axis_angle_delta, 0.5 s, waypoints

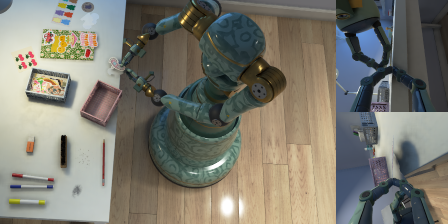R 250 -307 24, 93 11 -35, -35 -2 -94, 0, tips 0 -2 96, 0 3 96. L 245 -289 1, 11 -99 0, 0 0 -100, 0, tips 0 4 96, 0 -2 95. Camera 865 349 1669, -34 -22 -91, -72 68 11

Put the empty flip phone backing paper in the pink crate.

right position: 0.7 -2.0 4.2; rotation: -0.18 0.54 0.82 1.7; thumb: 0.0 1.6 -1.1; index: 0.0 -2.4 -1.7
left thumb: 0.0 -1.3 -0.8; index: 0.0 1.4 -0.8
